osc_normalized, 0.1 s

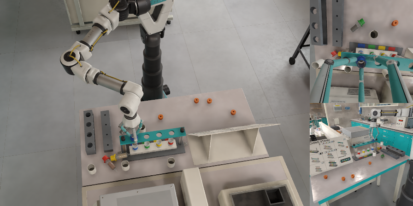R 568 -382 183, 2 2 -100, 64 77 3, 33, tips 0 -23 199, 19 10 199, -20 12 199. Base. Camera 1296 -630 1624, -50 25 -83, 44 90 1

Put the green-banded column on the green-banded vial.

[0.000, 0.000, 0.000, 0.000, 0.000, 0.000, 0.51, 0.000, 0.000, 0.000, 0.000, 0.000, 0.000, 0.000, 0.000, 0.000, 0.000, 0.000, 0.000]
